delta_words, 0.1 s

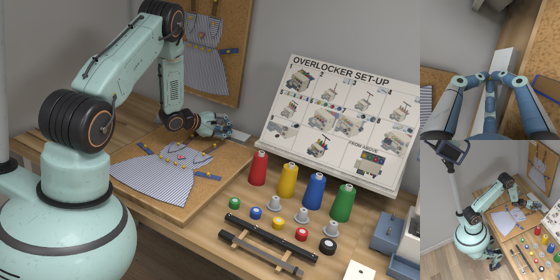R 128 643 1241, 81 34 47, -29 94 -17, 5, tips 0 -10 146, 9 6 146, -9 6 146. Base. Camera 668, 5 49 87, 100 -9 0

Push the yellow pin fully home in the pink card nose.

R left 1 down 1 near 1 close 5t501506497i491495495m508495495 B500500500
